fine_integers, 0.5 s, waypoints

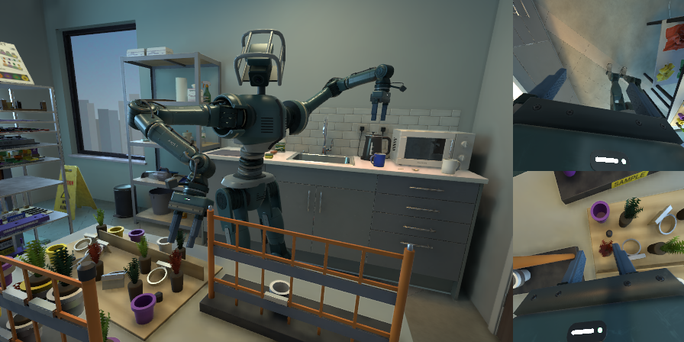R 309 -577 155, 19 -46 -87, -93 -38 0, 50. L 419 405 484, 0 0 -100, 0 -100 0, 110. Base. Camera 870 -874 482, -68 70 -22, 71 70 3
30855,-57750,15511,23102,-15561,6156,4978,41884,40489,48434,31412,29,4,11000,0,0,0

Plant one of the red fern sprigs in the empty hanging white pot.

30129,-58833,14339,23002,-15606,6287,4978,41919,40480,48525,31422,17,3,11000,1,2,1
